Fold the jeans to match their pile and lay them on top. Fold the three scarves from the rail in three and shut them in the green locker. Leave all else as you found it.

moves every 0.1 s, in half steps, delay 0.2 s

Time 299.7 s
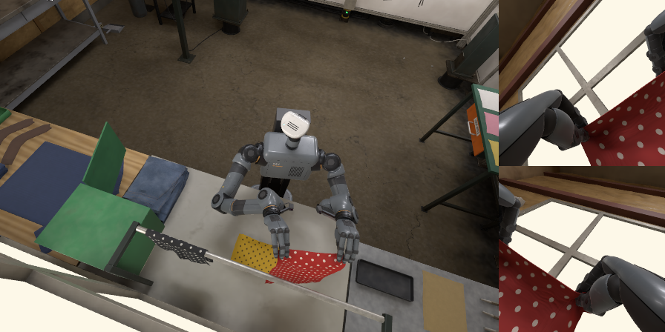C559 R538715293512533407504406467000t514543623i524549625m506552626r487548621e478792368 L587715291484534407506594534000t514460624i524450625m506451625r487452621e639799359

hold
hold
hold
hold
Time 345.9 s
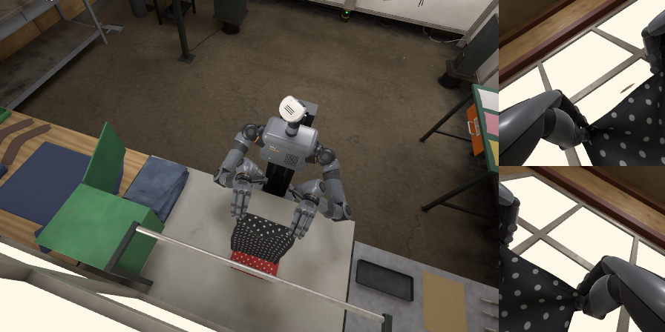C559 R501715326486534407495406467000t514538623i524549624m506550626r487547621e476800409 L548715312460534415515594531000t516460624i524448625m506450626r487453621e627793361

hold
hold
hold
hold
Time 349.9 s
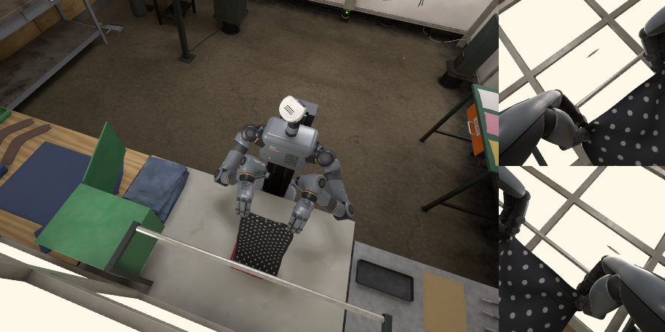C559 R506754342491575434489434426000t514539623i524549624m506551626r487547621e476812416 L554751327471574440533567567000t516460624i524448625m506450626r487453621e635801366

R508532528511500497500 L508532528511500493500
R508532526511500497500 L506534525513500494500
R506534521513502498500 L506534521512500496500
R506536515513500498500 L505534516510500495500e489526509
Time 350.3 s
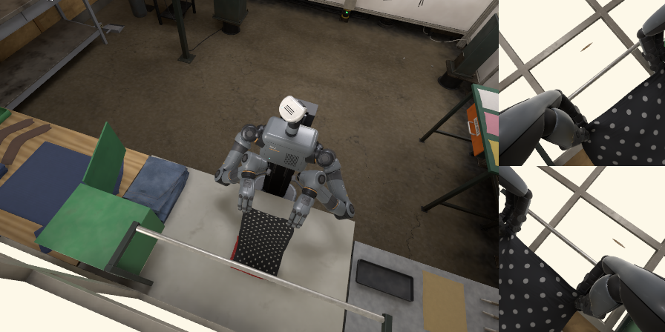C559 R508761349492580441488440421000t514539623i524549624m506551626r487547621e476815418 L557759334474580446535560572000t516460624i524448625m506450626r487453621e637803368

R503538509511500499500 L503538509510500495500e470544513
R501540504509500499500 L501540504509500497500e462552519
R498542499 L498542499505500497500e457564528
R497542497 L499542497e460568537
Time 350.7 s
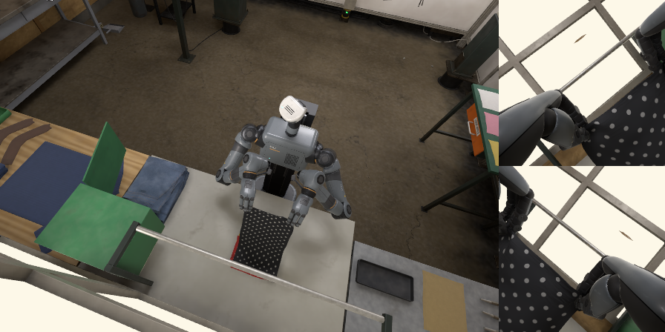C559 R509769353492585448488448416000t514539623i524549624m506551626r487547621e477819421 L558767338477585453537552577000t516460624i524448625m506450626r487453621e634809370

R496540492 L496540492498500499500e486552537
R496536486497500501500 L496538486496500501500e513532532
R494534479496500501500 L494536479
R492534474496500501500 L494534473497500501500
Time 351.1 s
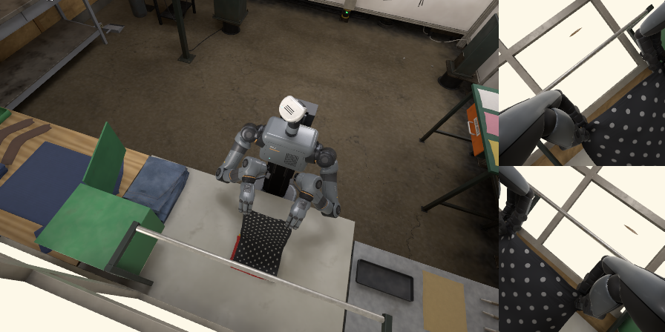C559 R509779353493586450487449415000t514539623i524549624m506551626r487547621e476824428 L557776338478586454537551578000t516460624i524448625m506450626r487453621e627822377

R491532470 L491532470497500501500
R488530465497500501500 L488530467497500501500
R488528460496500501500 L488526460495500503500
R487526458496500501500 L487528456
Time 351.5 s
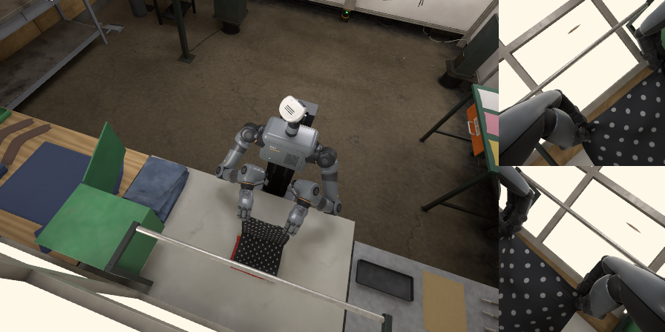C559 R507786347492585448488447416000t514539623i524549624m506551626r487547621e476828433 L556784332477585452537553576000t516460624i524448625m506450626r487453621e631827382

R485526455496500501500 L487526456497500503500
R486526453 L486526453497500503500
R487526451496500501500 L485526451
R485526451 L485526451496500501500
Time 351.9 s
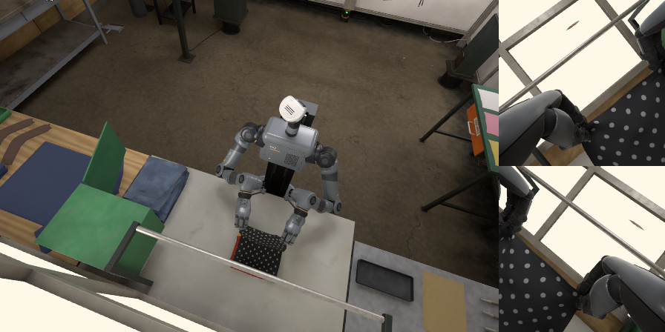C559 R504792337492583445488445418000t514539623i524549624m506551626r487547621e475830436 L553789322476583450536555575000t516460624i524448625m506450626r487453621e632828385

R485526451496500501500e497496497 L485526451495500503500
R485524451 L485526451
R485524451496500501500 L485524451497500503500
R487524451 L486524453495500503500
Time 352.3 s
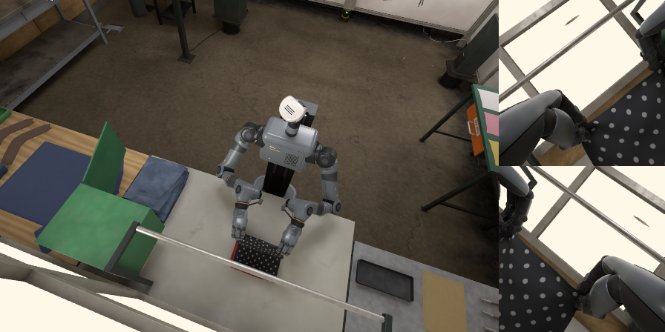C559 R501798326491582443488443419000t514539623i524549624m506551626r487547621e476829435 L550795311475582448536558573000t516460624i524448625m506450626r487453621e631829385

R487526456496500501500 L485526455
R487528458496500501500 L487526458497500501500
R488528460496500501500 L488528460495500503500
R489528463496500501500 L488530465e494500500
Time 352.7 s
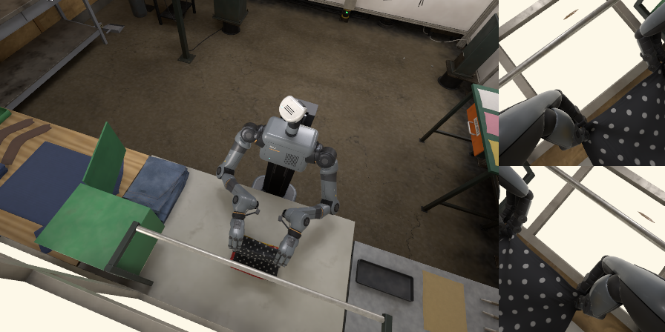C559 R498803315491580441489441420000t514539623i524549624m506551626r487547621e477829433 L546801300474580446535560572000t516460624i524448625m506450626r487453621e629829384

R492530468496500501500 L490530467497500501500e496502501
R492532472496500501500 L492530472495500503500e493504502
R492534479496500499500 L494534479
R495534484496500499500 L495534484497498501500
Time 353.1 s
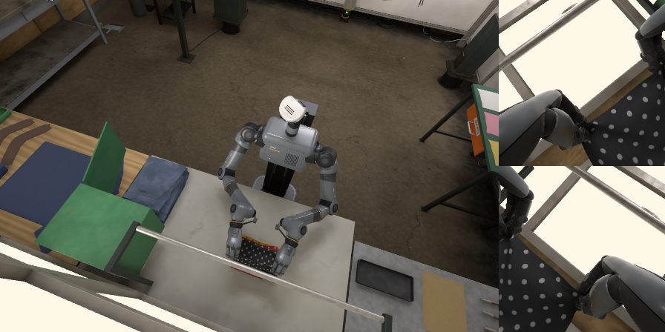C559 R495810307491579439489438422000t514539623i524549624m506551626r487547621e479829431 L543807292473579444535562571000t516460624i524448625m506450626r487453621e627829384

R497532491 L497532491497498501500
R497528495497502501500 L497530495497500501500
R499524497 L499524497
R500518500 L500518500
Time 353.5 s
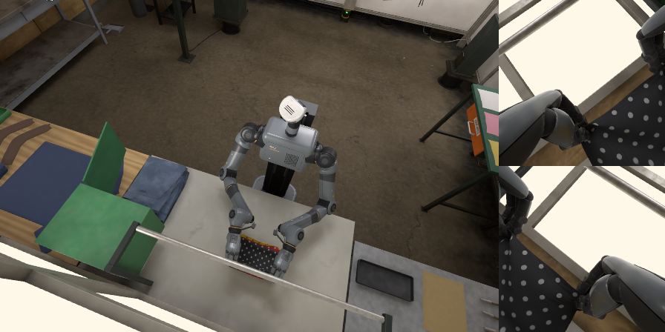C559 R494816303491577437489437423000t514539623i524549624m506551626r487547621e481830432 L542814288473577443533564570000t516460624i524448625m506450626r487453621e625831386

R502510501
L500502500
hold
hold
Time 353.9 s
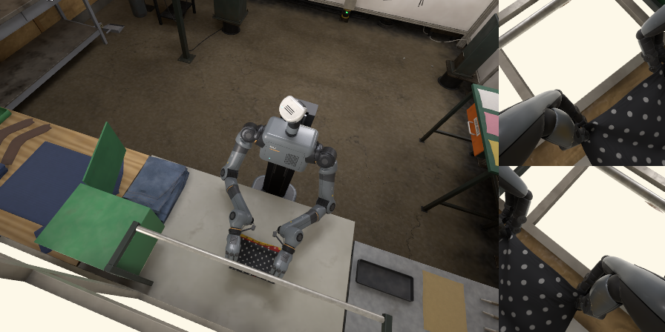C559 R494821302490577437489436424000t514539623i524549624m506551626r487547621e482832433 L542819287472577442533564569000t516460624i524448625m506450626r487453621e625833387

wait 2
R501508503 L506508502
R503518503498498499500 L509518503
R504524508501498498500 L510526508502500501500
R504528512503500499500 L508530515
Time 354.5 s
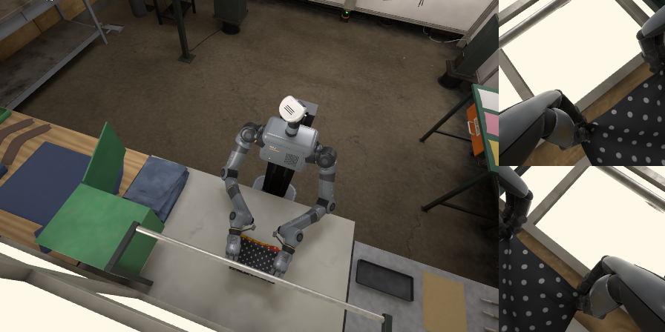C559 R494822303490577437489436424000t514539623i524549624m506551626r487547621e483832433 L542819287472577442533564569000t516460624i524448625m506450626r487453621e626833388

R506530521 L507530523503500499500
R508526526503500499500e496512524 L508528528505500497500
R509524530504500499500 L510526533
R508524534504500499500 L513526538503500499500
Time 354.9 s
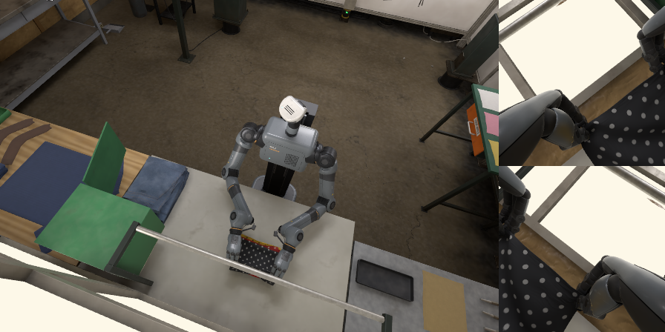C559 R495828305491577437489437424000t514539623i524549624m506551626r487547621e484835437 L544826291472577443533563570000t516460624i524448625m506450626r487453621e627836392

R510524535504500499500 L513526538504500499500
R512524535504500499500 L513526538505500497500
R510526535504500499500 L512526535
R508526532 L510526535503500499500
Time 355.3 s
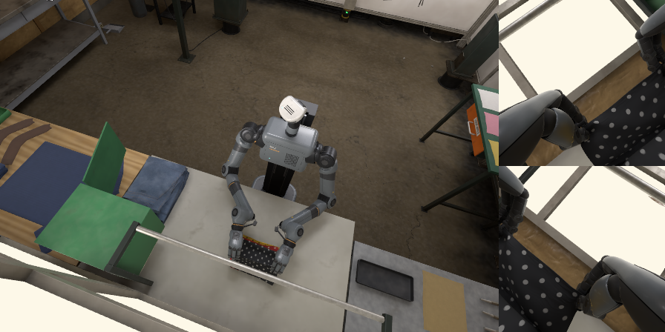C559 R497834313492579440488439422000t514539623i524549624m506551626r487547621e483838443 L547832299473579445534561572000t516460624i524448625m506450626r487453621e631839399

R509526530504500499500 L510528533504500499500e519506525
R509528530 L511530531505500497500
R509530530504500499500 L511532531
R510530528 L509528530503500499500
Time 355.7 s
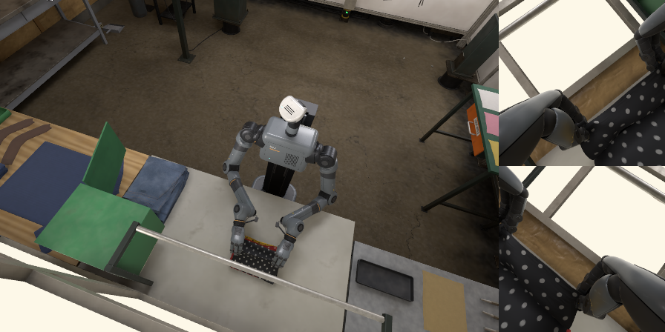C559 R499840320492581442488441420000t514539623i524549624m506551626r487547621e484841450 L549838306474581447535559573000t516460624i524448625m506450626r487453621e634841405

R509528530504500499500 L509528530504500499500
R507530530 L509530530
R508530528504500501500 L509532530503502497500
R510530528504500499500 L510532528503502497500
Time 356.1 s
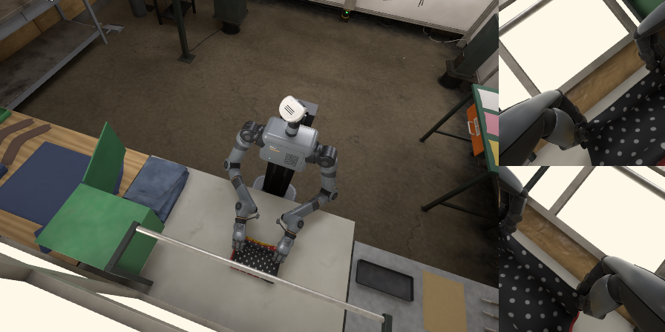C559 R502846327493583444488444418000t514539623i524549624m506551626r487547621e486843457 L551845313475583450535556575000t516460624i524448625m506450626r487453621e637843412

R508528526 L509526524503500499500
R505524523 L506522521
R505516516502500501500 L505518516503500499500
R504512512e495498509 L503512511
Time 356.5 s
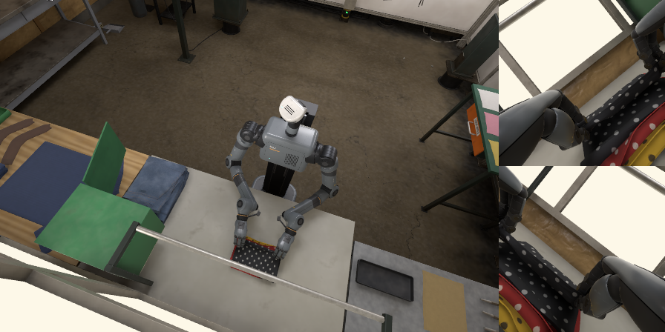C559 R503853333493584446488446417000t514539623i524549624m506551626r487547621e488845463 L553851319476584451537554576000t516460624i524448625m506450626r487453621e639844419

Re492498504 L503506505
hold
hold
hold
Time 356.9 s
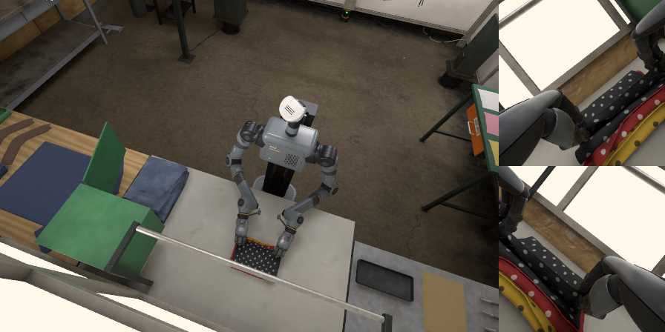C559 R504856336492584447488446416000t514539623i524549624m506551626r487547621e488845466 L554854322477585452537553576000t516460624i524448625m506450626r487453621e640844422

L500500500
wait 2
Rt507533483i498480490m500488493r500503500 L500498500t506464481i498520490m500511493r500497500
R499496502t505514494i500499498m500501497r499508500 L502496501t503485493i500504497m500497498r499489501
R501494503t503492500i501515500m500510497r498518500 L501494503t501509499i501488499m500485499r499483501
R501494503t503485501i502519501m500515499r498520500 L501494503t500517500i502482501m500482499r498481501
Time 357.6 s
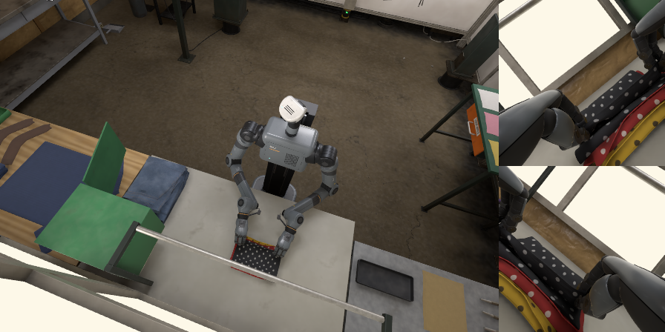C559 R504855336492584447488446416000t514539623i524549624m506551626r487548621e488845466 L554854322477585452537553576000t516460624i524448625m506450626r487452621e640844422

R501494503t503481502i502521500m500516499r499514500 L501494503t501520501i502483500m500484499r499489499
R499494502t501487501i501511500m500511500r499507500 L501494503t500513501i501490500m500491500r499493499
R499494502t500496500i500503500m500504500 L499494502t500504500i500498499m500498500
R501494503i500499500 L499494502i500501500
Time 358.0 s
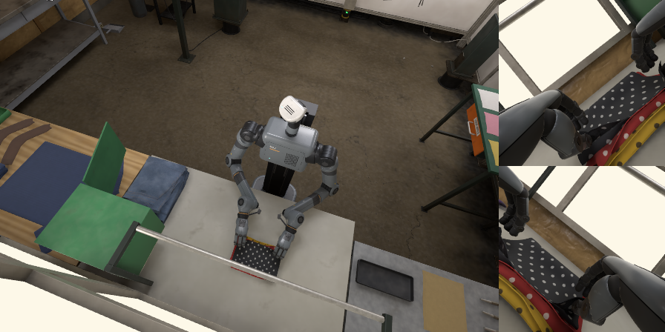C559 R504854336492584447488446416016t517531623i525563625m506563624r486565621e487845466 L554853322477585452537553576018t517469623i525435625m506435625r486435622e640844422

R501494503 L499494502
R501494503 L501494503r500499500
R503494509t500495500i500505500m500506500r499506500 L503494509t500506500i501495500m500494500r499494500
R506496521t500491500i501508500m500509500r499509500 L508494521t500508500i501492500m500491500r499491500
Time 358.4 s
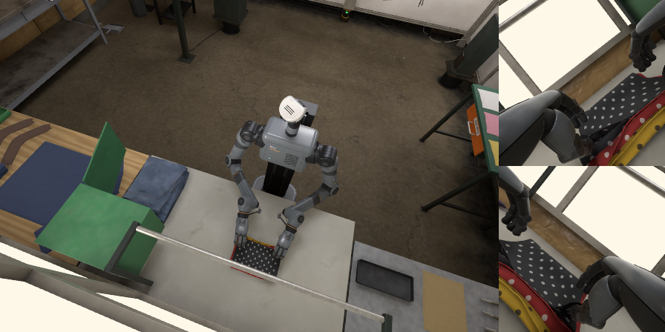C559 R505853337492584447488446416030t517524623i526570625m506570625r485569621e487845466 L554852323477585452537553576030t517477623i526430625m506430625r485430621e641844421

R510494535t500492500 L512494535
R514492547t500499500i500501500m500501500r500501500 L514492547t500501500i500499500m500499500r500499500
R513490544t500497500i500503500m500502500r500502500 L513490544t500503500i500497500m500498500r500498500
R509490530503500499500t500492500i501507500m500507500r499507500 L509490530503498499500t500508500i501493500m500493500r499493500e516494516
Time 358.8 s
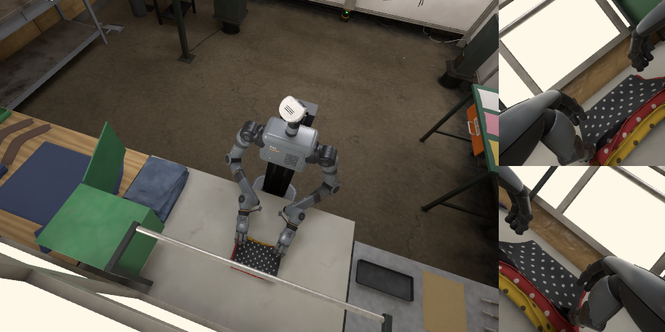C559 R505852340492584447488446416041t517518624i526575625m506576625r485576621e487845470 L555850326477585452537553576041t517482624i526424625m506424625r485424621e643844425

R504490514509502497500t500492500 L504490514509498497500e508494490
R502490501518504497500 L500490500517496493500e496498467
R502488494522506497500i500502500 L495490496520496492500
R502484494523506495500 L492486497520496490500
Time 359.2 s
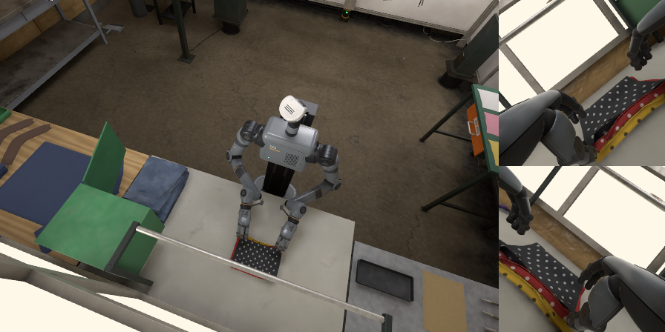C559 R508850348493585448487448416052t517513624i527581625m506581625r484581621e488845475 L558848334478586453537552577052t517487624i527419625m506419625r484419621e645843429

R501482496523504495500 L492484497522496490500
R501482496523504495500 L492484497522496490500
R502482494524504497500 L491484495522494490500
R504480493524506497500 L490484492520494490500
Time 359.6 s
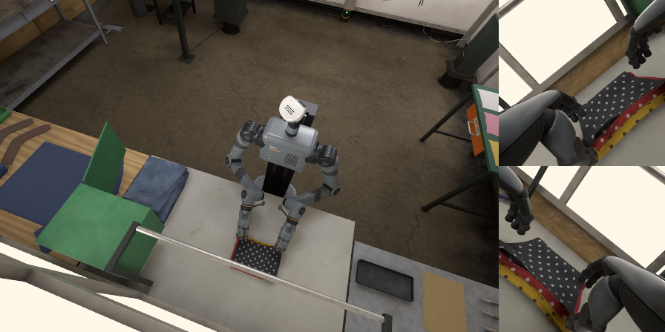C559 R508847348494593465482464408059t517509624i527584625m506585625r484584621e487845465 L557846334485594468537535586059t517491623i527416625m506415625r484415621e641843419

R503482492520506496500 L490484491520496492500
R502484494518504496500 L492486493517496493500
R501486496514502496500 L493488496513498494500
R501488498509502499500 L495490496510498495500
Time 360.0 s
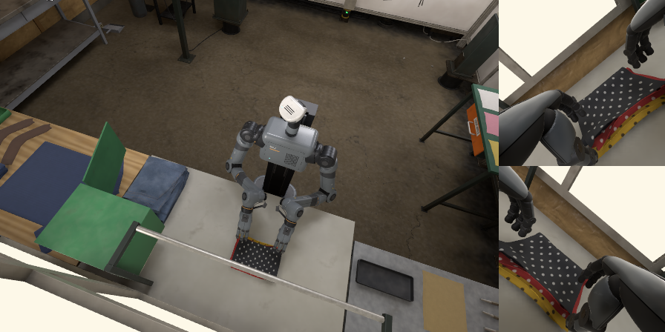C559 R509843347496598482477481404059t517509624i527584625m506585625r484584621e489843453 L555843333493598483535518592059t517491623i527416625m506415625r484415621e633843409

R503494499506502500500 L496494499
L498498499
R500498500 L500498500
hold
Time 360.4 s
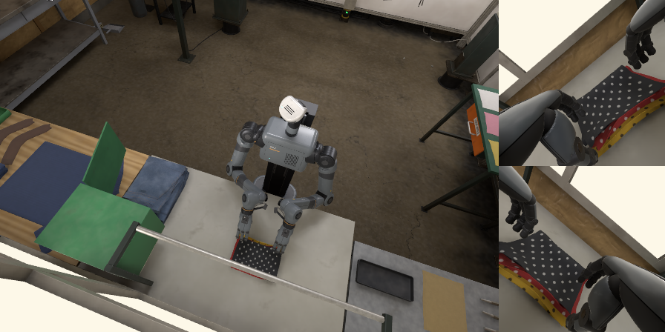C559 R509841347498599489475489404059t517509624i527584625m506585625r484584621e490842447 L554841333496599491534510593059t517491623i527416625m506415625r484415621e628842404

hold
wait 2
R498502499 L501502498
hold
hold
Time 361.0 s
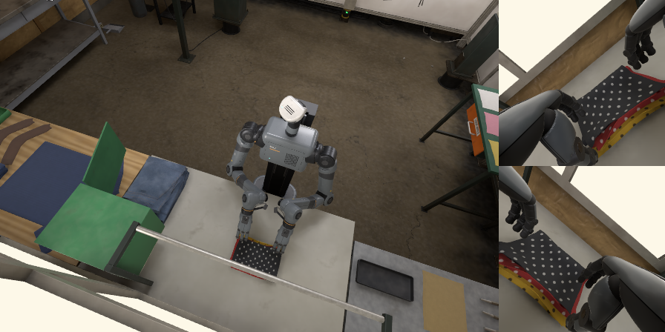C559 R509841346497599490475490404059t517509624i527584625m506585625r484584621e490842447 L554841333496599490534510594059t517491623i527416625m506415625r484415621e628842404

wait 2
R501500498 L499500497 B499500500
R499500496 L497500495 B498500500
R497498495 L496500494 B496500501
R496498492 L498500493 B495500502
